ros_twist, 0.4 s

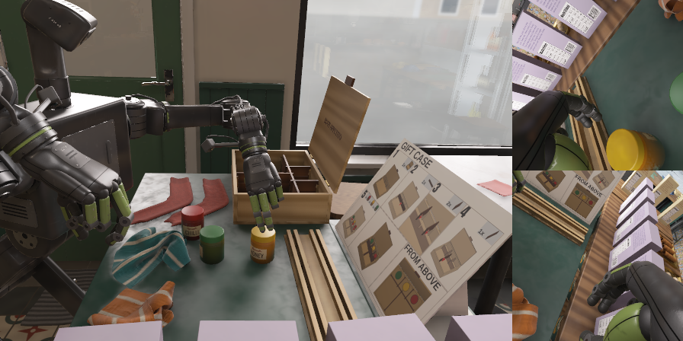R 321 -265 1050, -1 1 -100, 97 26 0, 28, tips 15 25 124, 24 69 125, 6 69 125, -10 40 66, -22 39 59. L 464 101 914, 24 10 -96, -38 92 0, 75, tips 15 -2 124, 24 -92 125, 6 -92 125, -10 -40 66, -21 -39 60. Base. Camera 666 -646 1347, -27 88 -38, 95 30 4

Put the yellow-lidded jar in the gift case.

right_twist: {linear: {x: 0.000, y: 0.000, z: 0.000}, angular: {x: 0.00, y: 0.00, z: 0.00}}
right_gripper: {position: 0.028}
right_thumb: {thumb_x: 0.000, thumb_y: 0.000, thumb_z: 0.000}
right_index: {index_x: 0.000, index_y: 0.000, index_z: 0.000}
right_middle: {middle_x: 0.000, middle_y: 0.000, middle_z: 0.000}
right_ring: {ring_x: 0.000, ring_y: 0.000, ring_z: 0.000}
right_little: {little_x: 0.000, little_y: 0.000, little_z: 0.000}
left_twist: {linear: {x: 0.001, y: -0.001, z: -0.082}, angular: {x: 0.00, y: 0.00, z: 0.00}}
left_gripper: {position: 0.067}
left_thumb: {thumb_x: 0.001, thumb_y: -0.009, thumb_z: 0.000}
left_index: {index_x: 0.000, index_y: 0.008, index_z: 0.000}
left_middle: {middle_x: 0.000, middle_y: 0.008, middle_z: 0.000}
left_ring: {ring_x: 0.000, ring_y: 0.000, ring_z: 0.000}
left_little: {little_x: 0.000, little_y: 0.000, little_z: 0.000}
cmd_vel: {linear: {x: 0.000, y: 0.000}, angular: {z: 0.000}}
